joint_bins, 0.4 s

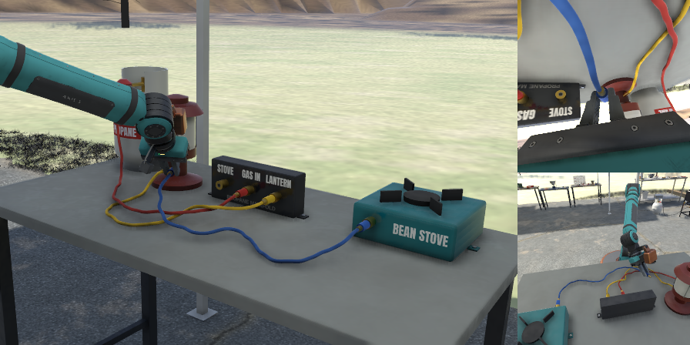R joints 36 -3 115 44 47 -74, 642 -286 99, 65 15 -75, -22 98 1, 16. Base. Camera -694 -1003 521, 91 33 -27, 35 -94 3

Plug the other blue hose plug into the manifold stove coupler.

127 137 131 102 76 198 0 128 128 128
